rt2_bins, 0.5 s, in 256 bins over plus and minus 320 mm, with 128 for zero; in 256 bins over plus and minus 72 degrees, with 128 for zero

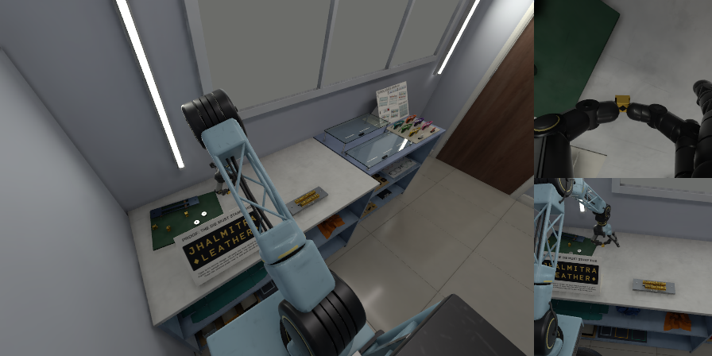R 805 -68 879, 0 0 -100, 37 -93 0, 8, tips 0 -17 158, 30 99 174, 0 15 161, -30 101 174. Base. Camera 10 160 1731, 62 -37 -69, -52 -86 0

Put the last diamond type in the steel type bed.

0 89 81 128 128 127 176 255 128 127 129 128 128 128 128 130 129 128 127 128 128 128 128
